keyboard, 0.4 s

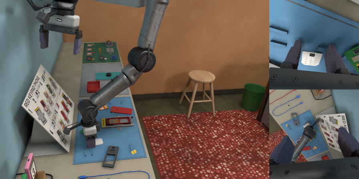R -231 254 747, -14 98 -14, -99 -13 9, 94. L -192 755 884, 0 100 0, -30 0 95, 51. Base. Camera 771, 1 48 88, 100 -2 0

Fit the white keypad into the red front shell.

L> a1 f2 x11
